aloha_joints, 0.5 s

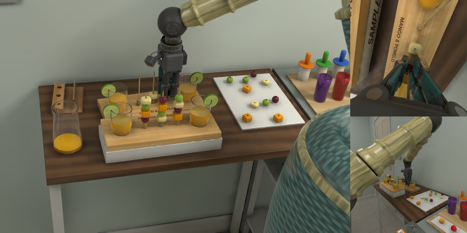R joints 128 22 44 99 -55 -60 -20, 756 -67 60, 1 0 -100, 96 -29 1, 14. Torso joints 540. Base. Camera -300 770 955, 62 -51 -59, -60 -80 7
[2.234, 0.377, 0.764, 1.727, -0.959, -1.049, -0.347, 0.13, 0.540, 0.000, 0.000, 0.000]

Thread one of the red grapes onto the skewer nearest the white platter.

[2.237, 0.376, 0.764, 1.726, -0.953, -1.059, -0.358, 0.26, 0.539, 0.000, 0.000, 0.000]
